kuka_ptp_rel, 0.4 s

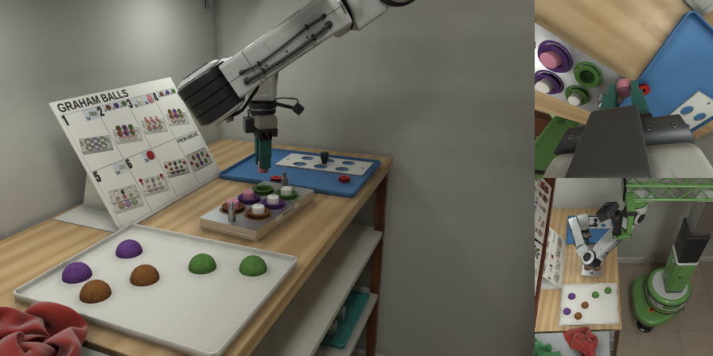R joints -43 59 102 115 -57 -93 -114, 641 -143 80, 1 -1 -100, 64 -77 1, 25. Torso joints 542. Base. Camera 128 958 448, 39 -86 -32, -91 -41 -1

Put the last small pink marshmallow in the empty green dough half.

PTP_REL {A1 -12.38, A2 1.75, A3 8.45, A4 5.09, A5 2.37, A6 4.22, A7 3.97}
GRIP(22.3)
SET_torso({t1 1.3})
